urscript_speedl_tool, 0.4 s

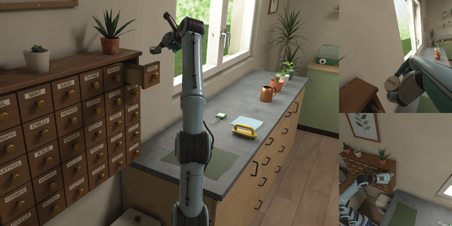R -45 258 1338, -68 64 36, 32 -17 93, 29, tips 18 24 148, 17 87 149, 7 54 74, -12 51 67, -26 50 60. Camera 886, 1 39 92, 100 -3 0

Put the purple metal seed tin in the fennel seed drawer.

speedl(in_tool([0.067, -0.144, 0.031, 0.19, -0.51, -0.59]), a=5)
rq_move(224)
set_thumb([0.000, 0.000, 0.000])
set_index([0.000, 0.000, 0.000])
set_middle([0.000, 0.000, 0.000])
set_ring([0.000, 0.000, 0.000])
set_little([0.000, 0.000, 0.000])
